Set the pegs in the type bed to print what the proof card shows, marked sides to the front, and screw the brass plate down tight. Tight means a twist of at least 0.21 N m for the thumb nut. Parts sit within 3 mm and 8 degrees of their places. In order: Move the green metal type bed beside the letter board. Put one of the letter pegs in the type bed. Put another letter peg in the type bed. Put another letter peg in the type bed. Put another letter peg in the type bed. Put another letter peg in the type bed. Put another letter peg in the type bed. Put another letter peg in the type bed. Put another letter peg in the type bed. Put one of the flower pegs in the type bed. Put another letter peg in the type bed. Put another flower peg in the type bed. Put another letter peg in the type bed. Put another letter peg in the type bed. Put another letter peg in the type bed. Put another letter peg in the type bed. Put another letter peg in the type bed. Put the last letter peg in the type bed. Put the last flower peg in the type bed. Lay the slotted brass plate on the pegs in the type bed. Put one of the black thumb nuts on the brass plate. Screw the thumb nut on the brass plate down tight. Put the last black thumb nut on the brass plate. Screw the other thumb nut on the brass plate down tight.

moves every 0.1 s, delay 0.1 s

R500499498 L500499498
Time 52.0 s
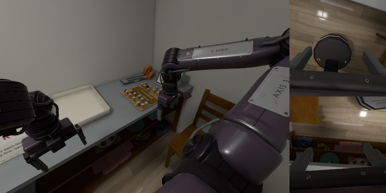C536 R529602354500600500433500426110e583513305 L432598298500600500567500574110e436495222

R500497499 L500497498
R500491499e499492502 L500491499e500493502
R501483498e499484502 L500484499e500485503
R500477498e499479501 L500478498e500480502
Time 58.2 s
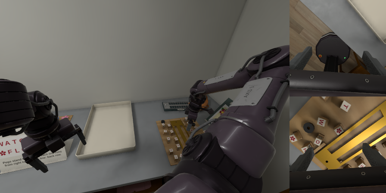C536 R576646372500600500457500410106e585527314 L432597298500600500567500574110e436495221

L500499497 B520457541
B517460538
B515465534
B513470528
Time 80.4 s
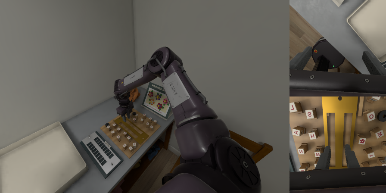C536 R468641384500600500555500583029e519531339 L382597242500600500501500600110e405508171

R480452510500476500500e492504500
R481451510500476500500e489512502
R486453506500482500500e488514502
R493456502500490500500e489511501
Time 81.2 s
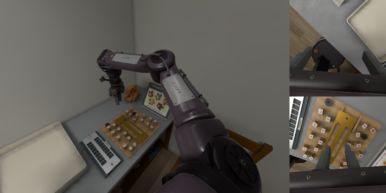C536 R459611388499600500521500598029e517534340 L382597242500600500501500600110e405508172

hold
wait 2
R501499498500500500500
R502499499500501500500
R505499499500503500500
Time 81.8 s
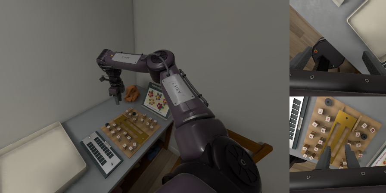C536 R459611388500600500521500598029e516534340 L382597242500600500501500600110e405508171

R514501499500508500500e508497501
R527505498500516500500e522494503
R541513497500525500500e536495505
R552524497500532500500e545498504
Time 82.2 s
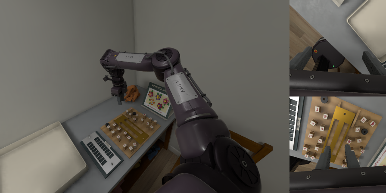C536 R468613388500600500539500592029e528532341 L382597242500600500501500600110e405508171

R558534497500535500500e545500501
R560539497500537500500e542502498
R559541497500537500500e542510498
R558541497500537500500
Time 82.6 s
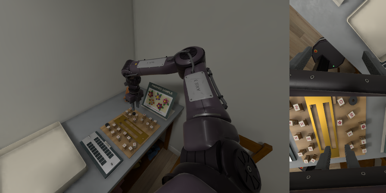C536 R492628387500600500581500559029e548533340 L382597242500600500501500600110e404508172

R553539497500534500500
R545535497500528500500
R531526497500520500500
R517515497500511500500
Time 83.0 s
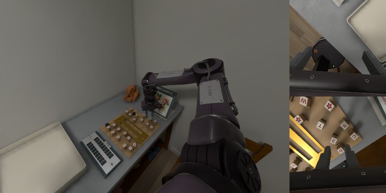C536 R512643386500600500598500520029e561542339 L382597242500600500501500600110e404508172

R507505498501504500500
hold
R500499499
hold
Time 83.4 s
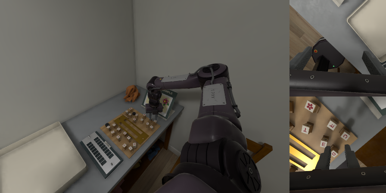C536 R516648386500600500600500510029e564545338 L382597242500600500501500600110e404508172

hold
B501502504
B502510515
B504521530
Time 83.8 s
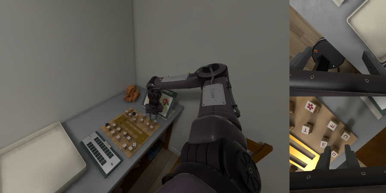C536 R516648386499600500600501510029e561545338 L382597242500600500501500600110e403508170

B506531544
B508538556
B509544565
B509547569
